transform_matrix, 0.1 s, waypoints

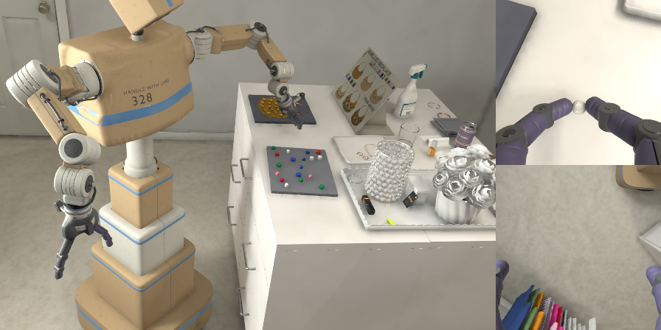R 405 -525 176, 0 0 -100, 0 100 0, 126, tips 0 -74 146, 0 74 147. L 302 631 59, 22 50 -84, 92 -40 0, 11, tips 0 15 146, 0 -13 146. Base. Camera 1188 -994 1071, -47 68 -56, 78 62 9
right matrix: -1.000 0.000 -0.003 0.405 0.000 1.000 0.002 -0.525 0.003 0.002 -1.000 0.176; gripper: 0.126; thumb: 0.000 -0.074 0.146; index: 0.000 0.074 0.147
left matrix: 0.338 0.915 0.219 0.302 0.768 -0.402 0.498 0.631 0.543 0.000 -0.839 0.059; gripper: 0.011; thumb: 0.000 0.015 0.146; index: 0.000 -0.013 0.146
base: 0.000 0.000 0.000

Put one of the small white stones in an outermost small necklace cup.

right matrix: -1.000 0.000 -0.002 0.405 0.000 1.000 0.002 -0.525 0.002 0.002 -1.000 0.176
left matrix: 0.205 0.970 0.133 0.268 0.815 -0.245 0.526 0.664 0.542 0.001 -0.840 0.059; gripper: 0.008; thumb: 0.000 0.014 0.145; index: 0.000 -0.012 0.147
